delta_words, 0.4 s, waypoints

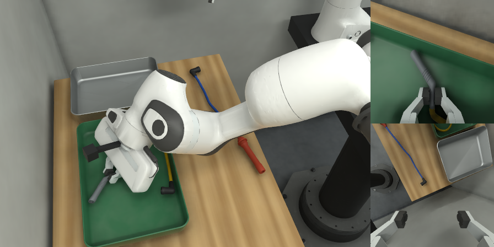R 14 510 860, -20 94 -29, -97 -15 16, 80. L -188 736 461, -53 76 -37, -58 0 82, 8. Camera 1557, -1 77 64, 100 2 0

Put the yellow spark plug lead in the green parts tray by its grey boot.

L right 1 tipaway 0 open 63
